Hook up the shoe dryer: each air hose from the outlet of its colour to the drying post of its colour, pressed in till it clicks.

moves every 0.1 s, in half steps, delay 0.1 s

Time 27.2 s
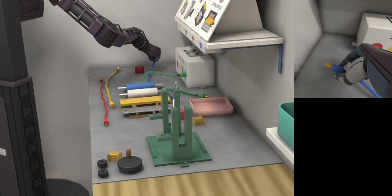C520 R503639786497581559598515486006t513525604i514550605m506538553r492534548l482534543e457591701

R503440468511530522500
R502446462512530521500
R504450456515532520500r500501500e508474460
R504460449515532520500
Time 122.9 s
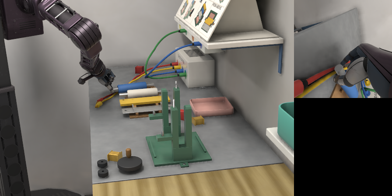C520 R457650699554584509482501598016t512519605i513560605m506536562r492534555l482533549e447574618

Rt501506500i500495500
hold
R501500503t500506500i500495500
Rt500506500i500495500
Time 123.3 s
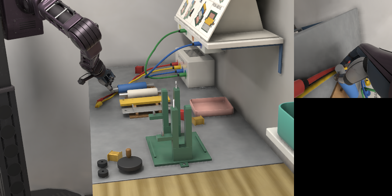C520 R457650699554584509482501598009t513524605i513555605m506536562r492534555l482533549e447574618

Rt500506500i500495500
Rt500502499i500498499
Rt500506498i501493498r500500499
Rt501511496i502489496m500500498r500500498l500500498
Rt501513496i502488496m500500497r500500497
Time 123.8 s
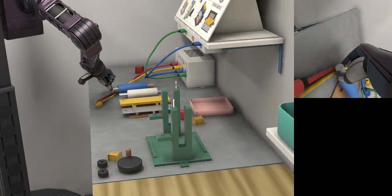C520 R457651699554584509482501598006t513527605i513553605m506536562r492534555l482533549e447574618

R499498502i502488496
Rm500500497r500500498l500500498
Rr500500498
Rm500500497r500500498l501501498
hold
Rm500500497r500500498l500500498
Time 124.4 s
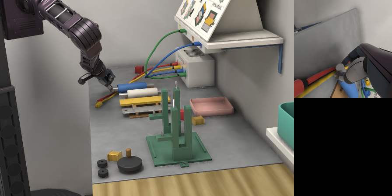C520 R457650699554584509482501598005t513527605i513553605m506536555r492533550l482534545e447574618

hold
R499500504
R500500507500504500500m500501498r500501498l500501499
R500500510500506500500
R502500511500508500500
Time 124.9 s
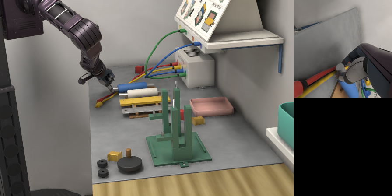C520 R457651699554584508484501599005t513527605i513553605m506537553r492534548l482535544e447575618

R505502511500506500500
R507500507r499501499l500500499
R511500505
R512500504
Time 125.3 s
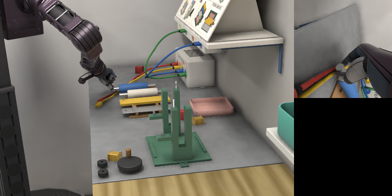C520 R459651701554584507486500599005t513527605i513553605m506537553r491535547l482535543e447577619

R512498504
R512498504
R512498504
R512498504
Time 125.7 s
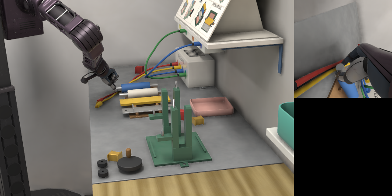C520 R462651701554584507486500599005t513527605i513553605m506537553r491535547l482535543e448576620

R512498504
R512498504
R512498504
R512498504
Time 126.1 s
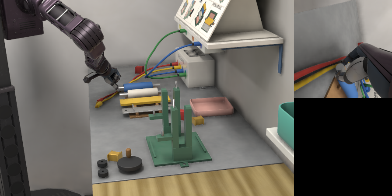C520 R464650701554584507486500599005t513527605i513553605m506537553r491535547l482535543e448576620

R511500502
R508500503
hold
hold
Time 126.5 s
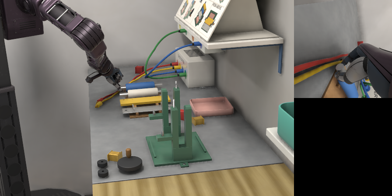C520 R466650702554584507486500599005t513527605i513553605m506537553r491535547l482535543e449576620

hold
Rt500506498i501494498
Rt499500500i500499500
Rt500498500i500502500
Rt500496500i500504500
Rt500493500i500506500m500499502r500500501l500500501
Ri500506500m500500505r500499505l501498504
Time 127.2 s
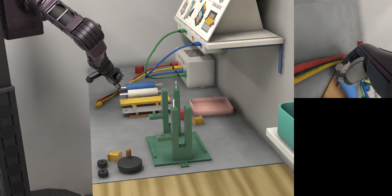C520 R466650702554584507486500599012t513522605i513557605m506537553r491535547l482535543e449576620

Ri500502500m500499506r500499504l500499503
Rt500499500m499500505l501498503
R501490503m499500504r500500502l500499504
R501474503m500500503
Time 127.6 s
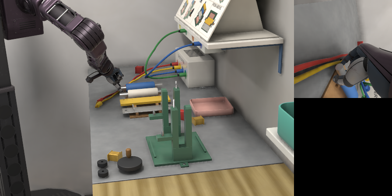C520 R466650702554584507486501599017t513519605i513560605m505536560r491534551l482532547e449575620

R499456502m500500502r500500502
R497442501r500500502
R499438502m500500501
R499446502r500500502
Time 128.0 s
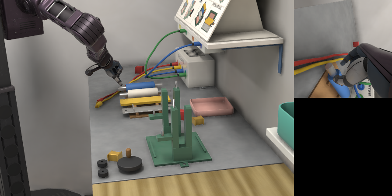C520 R466639702554584507486501599016t513519605i513560605m505536562r491534554l482532550e450569618

R501464503
R499484502
hold
hold
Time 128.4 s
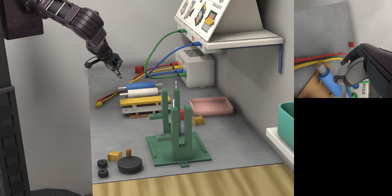C520 R466635702554584507486500599016t513519605i513560605m505536562r491534555l482532550e450566617

hold
R499496502
R499482502e500480500
R499464502e500462500
R499452502e500450500
R499456502e500454500
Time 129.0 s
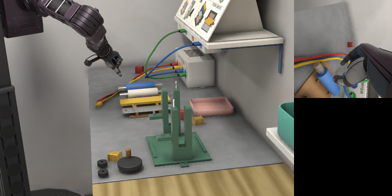C520 R466629702554584507486500599016t513519605i513560605m505536562r491534555l482532550e450560617

R499468502e500464500
hold
R499496502
hold
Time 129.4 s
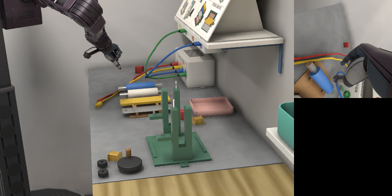C520 R466626702554584507486500599016t513519605i513560605m505536562r491534555l482532550e450556617

hold
hold
B500501502
B501503509
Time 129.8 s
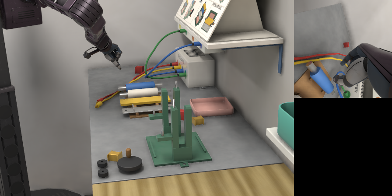C520 R466625702554584507486500599016t513519605i513560605m505536562r491534555l482532550e450556618

B503508523
B505513538
B506518552
B507521562
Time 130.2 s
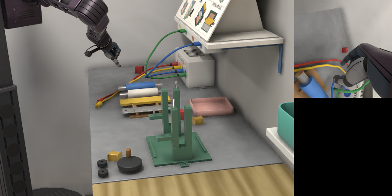C520 R463625716553584512477500597016t513519605i513560605m505536562r491534555l482532550e455556631

B508524570
B508526576
B508528580
B508527578
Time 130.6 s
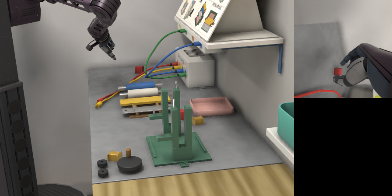C520 R451626752549584524454501589016t513519605i513560605m505536562r491534555l482532550e463556663

B508525573
B507523567
B506520558
B505516546
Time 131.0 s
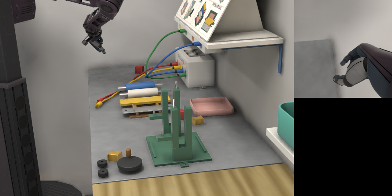C520 R437626774544584532440501580016t513519605i513560605m505536562r491534555l482532550e464556693

B504511532
B502506517
hold
hold
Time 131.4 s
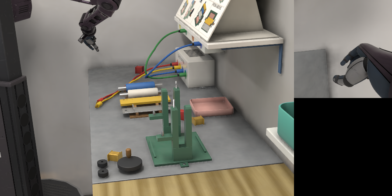C520 R431626782542584535436501576016t513519605i513560605m505536562r491534555l482532550e463555702

hold
hold
hold
hold
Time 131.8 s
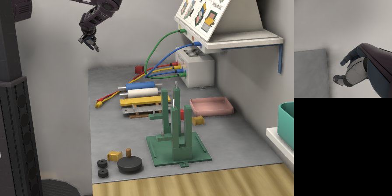C520 R432625782542584535436501577016t513519605i513560605m505536562r491534555l482532550e463556702

hold
R498500499t500502500i500499500
R501500488496504502500t500505499i500497499
R503502478493510507500t500509498i500492498m500500498r500500498l501501499
R507504468488516511500t500502500i500498500m500501500r501500500l501500500
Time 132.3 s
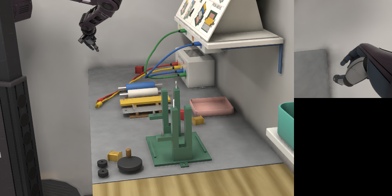C520 R432626780542585533437501578012t513522604i513558605m505536562r491534555l482532550e463554701

R510508461485520514500t500504499i500496499m500500499r500500499l501500500
R514512459481524516500t500495501i500503501m500500501r500500501l500500501
R515514457477528518500t500496501
R518514459476530517500
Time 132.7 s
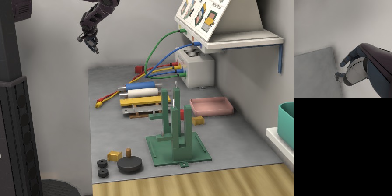C520 R434628772536591518448504585010t513524604i513556605m505536562r492534555l482533550e463550698

R517514461474530516500
R516512460475532515500
R516508460476532513500
R513506460476534510500
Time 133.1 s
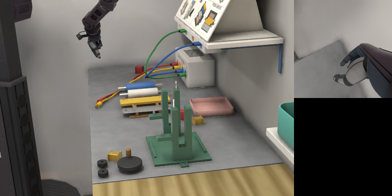C520 R437630763527596496466513593013t513521605i513557605m505536562r492534555l482533550e463546697

R513504460477534508500
R511502459478536507500
R511502459477536506500
R510504461478536504500
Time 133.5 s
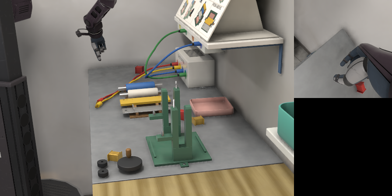C520 R440631754518595476487526596013t513521605i513557605m505536562r492534555l482533550e462543696

R510502461479536502500
R511502459479536502500
R508500460480536501500
R508500460481538499500
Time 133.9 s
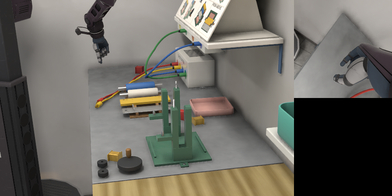C520 R442632746508591460509540591013t513521605i513557605m505536562r492534555l482533550e462541695

R508500460481538499500
R508500460482538497500
R508500457483538496500
R506500456483538496500
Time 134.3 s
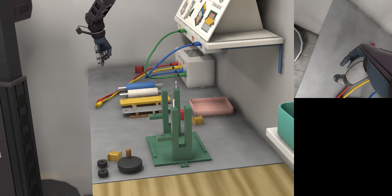C520 R443632737497586448532550580013t513521605i513557605m505536562r492534555l482533550e462539694

R507500454485538494500
R507498454484538491500
R506498453484538491500
R505498450485538490500
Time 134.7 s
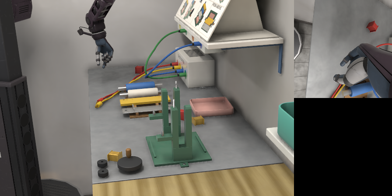C520 R445631728486580442553556564013t513521605i513557605m505536562r492534555l482533550e462537693

R506498449485538490500
R505498447486538488500
R503498446487538486500
R501498445489538485500
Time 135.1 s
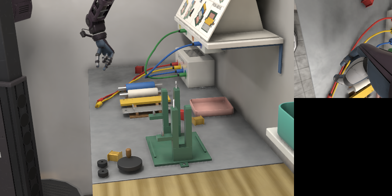C520 R446631717476576439571556542013t513521605i513557605m505536562r492534555l482533550e461534692

R503496443489538485500
R503498443489536485500
R502498441490536483500
R502498438489536480500
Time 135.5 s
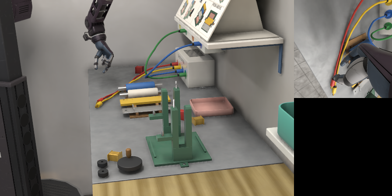C520 R446631705468574441586549515013t513521605i513557605m505536562r492534555l482533550e460531691

R500500437489536480500
R500502437489534478500
R501504435490534476500
R499508431491532474500
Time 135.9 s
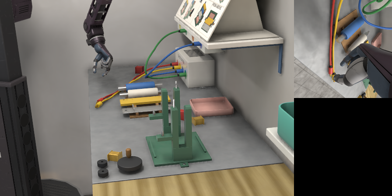C520 R446631694465575444592538494013t513521605i513557605m505536562r492534555l482533550e460530691

R497512430491530474500
R496516432490528472500
R495522433489528470500
R495528441490524472500
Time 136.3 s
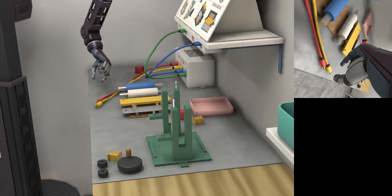C520 R446634680468578446594521473013t513521605i513557605m505536562r492534555l482533550e460534691

R497532452493520475500
R499532463494512484500
R500530471
R500520483
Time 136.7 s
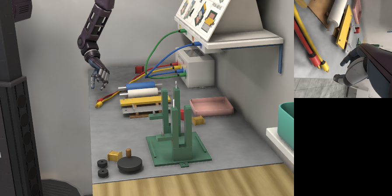C520 R446640670472580446592506461013t513521605i513557605m505536562r492534555l482533550e461543692

hold
hold
hold
R498514496499500497500
R500530490
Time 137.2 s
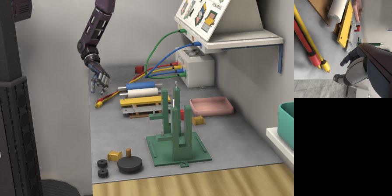C520 R446642669473580446592505461013t513521605i513557605m505536562r492534555l482533550e461544692

R502546489499500494500
R505552496
R505546506
R505534513
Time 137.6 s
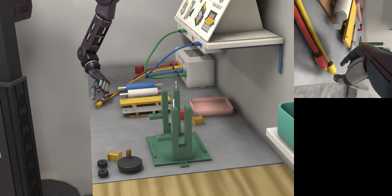C520 R447651667475580446592503461013t513521605i513557605m505536562r492534555l482533550e460554693

R503518514
R500506507
hold
Rt501507500i500496500
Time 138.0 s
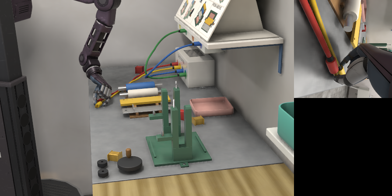C520 R447654669475580446592503461013t512521605i513558605m505536562r492534555l482533550e460556693

hold
Rt501506500i500496500
Rt501506500i500496500
Rt501502500i500499500
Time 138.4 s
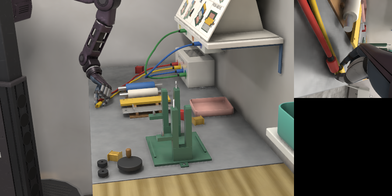C520 R447654669475580446592503461007t511526605i513554605m505536562r492534555l482533550e460556693

Rt502508497i501494498
Rt503513495i502489496m500500497r500500497l500500498
Rt502510497i501491497l501500498
Rt501506498i500494498
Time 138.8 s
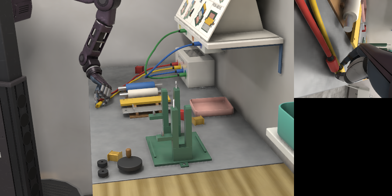C520 R447654669475580446592503461004t512528604i513553605m505536560r492534554l482533549e460556693

Rm500500497r500500498l501500498
Rr500500498
Rt502507498m500500497r500500498l500500498
hold
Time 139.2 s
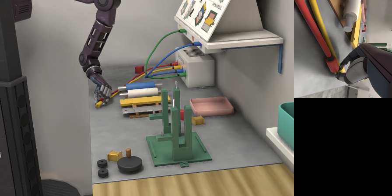C520 R447654669475580446592503461005t511527604i513553605m506536557r492534551l483533546e460556693

Rm500501498r500501498l500501498
hold
hold
R499496502
R499492502
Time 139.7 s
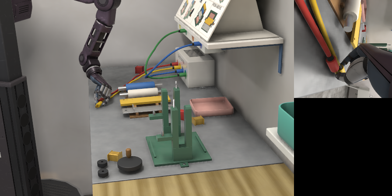C520 R447654669475580446592503461006t512527604i513553605m506537555r492535549l482534544e460556693

R501482506501496503500t502508498i501493498m500500499r500501499l500501499
R504470512501494506500
R511450527504488512500
R519436540506482516500
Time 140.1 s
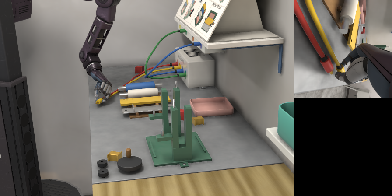C520 R448648671474580446593507465005t512527604i513553605m506537554r492536548l482535544e461549693

R528430554505476521500
R537430562504470522500t500507498
R542436570502468521500e490422486
R544440570502466518500e486436485
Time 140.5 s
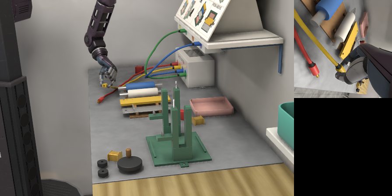C520 R455635682473578443596521483005t511527604i513553605m506537554r492536548l482535544e460533691

R543444568503464517500
R541446567503462517500
R541448567503462514500
R538448568504462512500
